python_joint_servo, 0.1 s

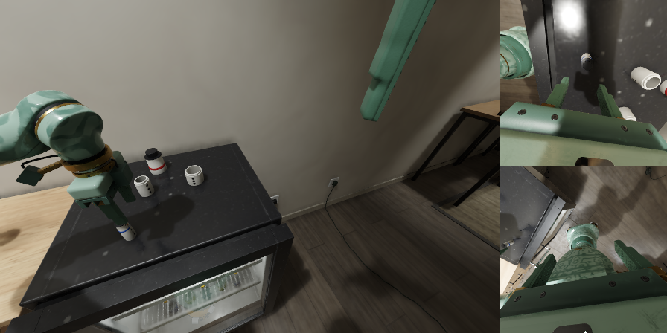R joints 150 25 -86 96 -92 136 -150, 338 -84 1270, 0 0 -100, 0 -100 0, 110. L joints 131 91 -108 135 -124 123 -57, 332 376 992, 1 0 -100, 86 51 0, 53. Torso joints 268. Base. Camera 177 26 1315, 75 24 -62, 31 -95 0
right.servo_j([2.618, 0.435, -1.494, 1.678, -1.607, 2.377, -2.624])
right.gripper.move(0.110)
left.servo_j([2.280, 1.594, -1.878, 2.355, -2.167, 2.142, -1.002])
left.gripper.move(0.053)
torso.move(0.268)
base.move(0.000, 0.000, 0.000)

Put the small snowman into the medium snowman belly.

right.servo_j([2.618, 0.434, -1.494, 1.678, -1.607, 2.377, -2.623])
left.servo_j([2.274, 1.617, -1.875, 2.358, -2.181, 2.150, -1.068])
